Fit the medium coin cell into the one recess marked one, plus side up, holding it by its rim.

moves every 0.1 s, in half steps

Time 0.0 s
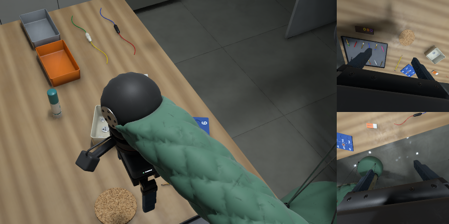C550 R515655505500600500457500590110e619603578 L490669350500600500457500590110e585632268

R504496500 L504496500500500500488
L499498510
L492502529500500500476
L486508551
R502498500 L480512570500498502488
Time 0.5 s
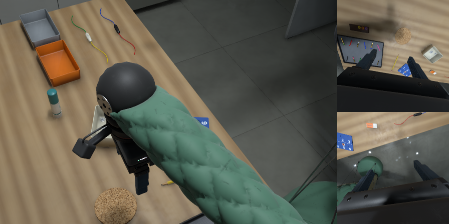C550 R515655505500600500457500590110e620603578 L487671358500600500457500590076e581633273

L475518582
L475522588500498500489
L473524588
L473526586500498502488e454512580
L475530586e456514582
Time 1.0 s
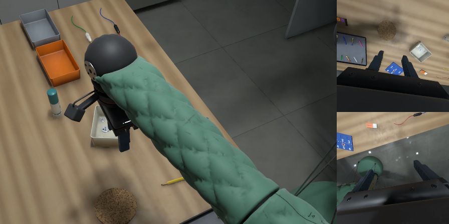C550 R515655505501600500457500590110e620603578 L479678383500600500455500589051e569635291

R504496498 L475532584500498502488e457520584
L475536582e459528584
L475538584502498500488e461530587
L477542582
L478546578500498502500
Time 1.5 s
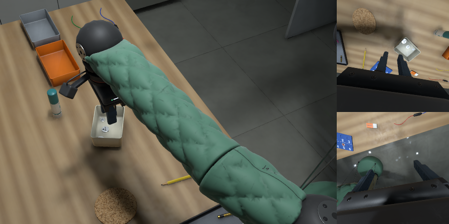C550 R515655505501600500457500590110e619602577 L471690406501600500454500589027e559640312

L478554576
L478558572500498502500
L483560562
L488558547
L492546531
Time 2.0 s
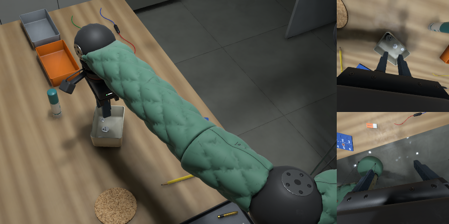C550 R515655505500600500457500590110e619602577 L465706422500600500453500588027e553649330

L497532516500498502500
L501514508
hold
L502498500
hold
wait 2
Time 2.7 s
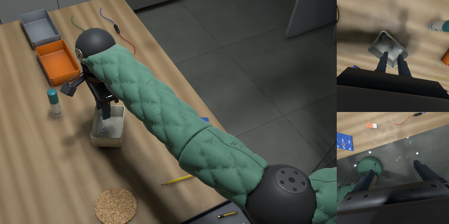C550 R515655505500600500457500590110e619602577 L464710424500600500452500588027e553652332

hold
L506494496
L506492496
hold
hold
hold
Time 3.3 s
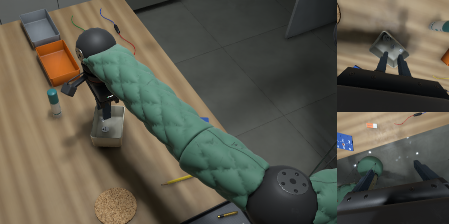C550 R515655505500600500457500590110e619602577 L465709424500600500452500588027e553652332

L500522498
L498548496
L500556496
L502550498
L504536500
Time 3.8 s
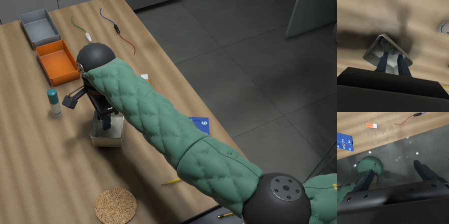C550 R515655505501600500457500590110e619602577 L464721423500600500452500588027e552658332

L504524500
L502514498
L502506498
L502500500
hold
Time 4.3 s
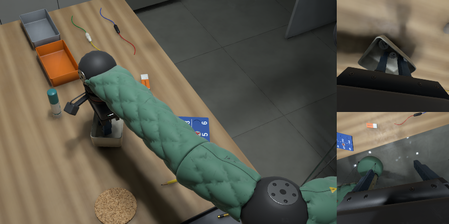C550 R515655505500600500457500590110e619602577 L464725424500600500452500588027e552660332

hold
hold
L504500498
L504502498
L502504498
L502502498
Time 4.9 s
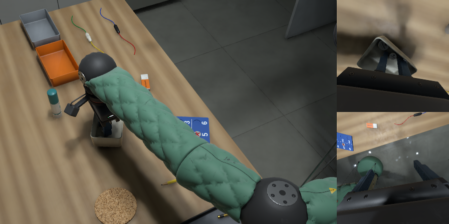C550 R515655505500600500457500590110e619602577 L464726423500600500452500588027e552661331

hold
hold
L502498500
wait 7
L504496500500500500497
hold
hold
L502498500500500500497
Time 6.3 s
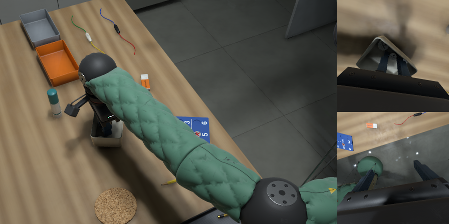C550 R515655505500600500457500590110e619602577 L464727423500600500452500588024e552661332

hold
L502496500500500500497
hold
hold
L504488498
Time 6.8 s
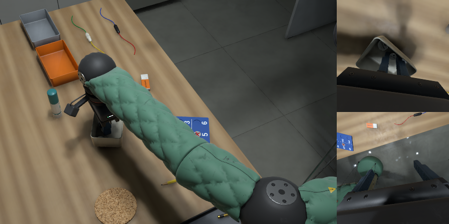C550 R515655505500600500457500590110e619602577 L464727424500600500452500588020e552661332

L504472498
L502452500
L502432500
L522430494
L553442486
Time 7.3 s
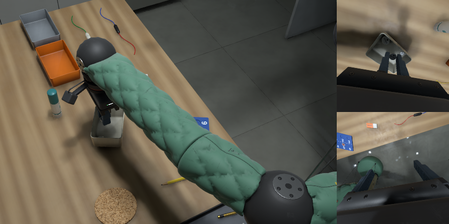C550 R515655505500600500457500590110e619602577 L466714423500600500452500588020e553654330

L576460478
L588478475
L592490476
L592498476e517492442
L592504476
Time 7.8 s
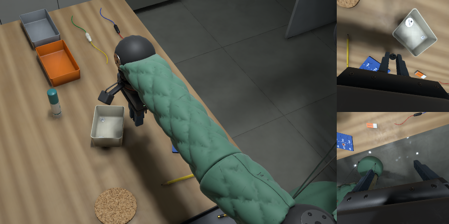C550 R515655505500600500457500590110e619602577 L488709417499600500452500588020e558648311

L592508476
L587514479
L577520482
L563526485
L549528488
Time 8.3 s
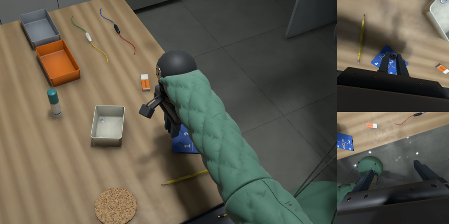C550 R515655505500600500457500590110e619602577 L510714412499600500452500588020e563649298

L533530491
L520530494
L508524497
L504514500
L504506500
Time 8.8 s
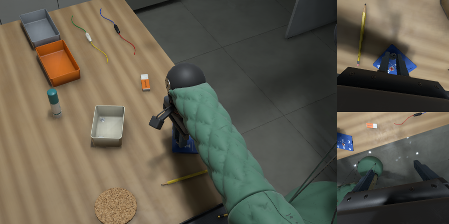C550 R515655505501600500457500590110e619602577 L514721411500600500452500588020e563652295

hold
L502498498
hold
hold
L502504500
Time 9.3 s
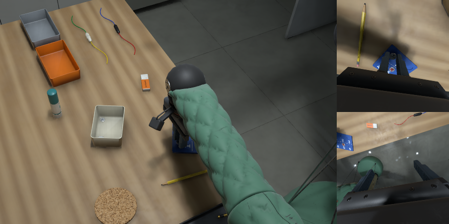C550 R515655505500600500457500590110e619602577 L514722411500600500452500588020e563653295

L502508500
L502510498
L502510498
L502508500
L502504500
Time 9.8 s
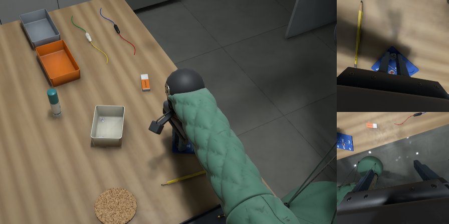C550 R515655505500600500457500590110e619602577 L514725411500600500452500588020e563655295

hold
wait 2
L502498498500500500507
hold
hold
L502496500
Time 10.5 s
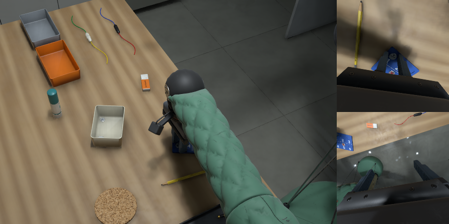C550 R515655505500600500457500590110e619602577 L514726411500600500452500588027e563655295

L502488500
L504472500
L506454498500500502520
L510436497
L518424495500500500540e508464495
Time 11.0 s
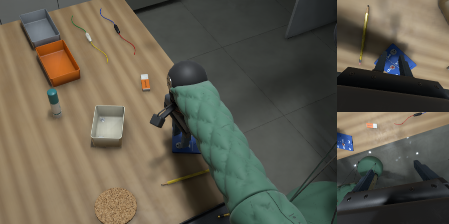C550 R515655505500600500457500590110e619602577 L515717411499600500452500588044e564650295

L523416492500500500534e510458495
L533418489500500500538e513458489
L543420484e517460485
L541432483500500498511e515468487
L531456489
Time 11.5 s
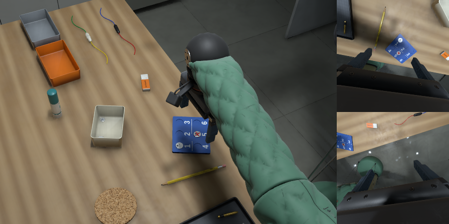C550 R515655505500600500457500590110e619603577 L524696408500600500452500588110e569638290

L520476494
hold
L504496498
hold
R504496500
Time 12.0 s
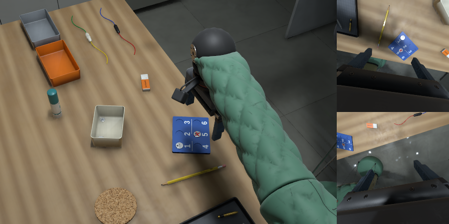C550 R515655505501600500457500590110e619603577 L526693407500600500452500588110e570636289

hold
hold
hold
hold
hold
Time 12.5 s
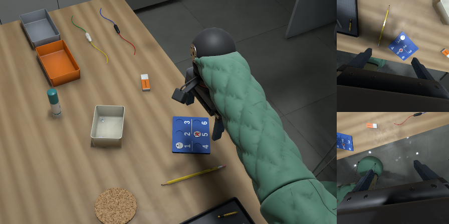C550 R515655505500600500457500590110e619603578 L526693407500600500452500588110e570636289

hold
hold
hold
hold
hold
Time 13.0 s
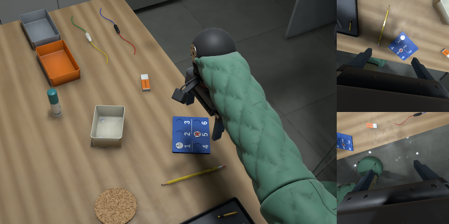C550 R515655505500600500457500590110e619603578 L526693407500600500452500588110e570636289

done
